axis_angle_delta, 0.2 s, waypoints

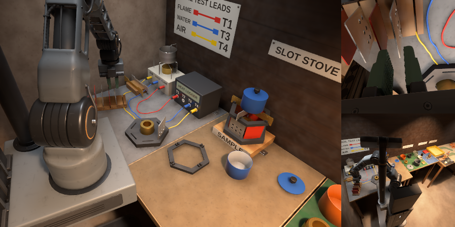R 250 399 980, -1 -1 -100, 98 -19 0, 18. Base. Camera 88 -449 1485, 36 70 -62, 90 -43 4

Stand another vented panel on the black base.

position: 0.1 0.1 -0.3; rotation: 0.77 -0.61 0.21 0.1
base: 0.0 0.0 0.0
